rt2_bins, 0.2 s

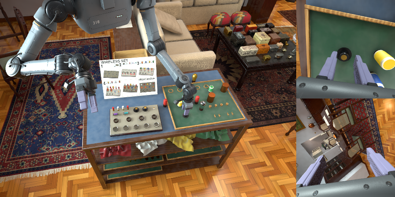R 525 -291 1356, 85 -22 -47, -37 38 -85, 94. L 476 327 885, 0 0 -100, -94 35 0, 40. Base. Camera 1114 -352 2030, -57 34 -75, 50 86 0

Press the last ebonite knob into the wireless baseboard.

0 128 128 128 128 128 128 0 132 133 120 128 128 128 148 128 128 128
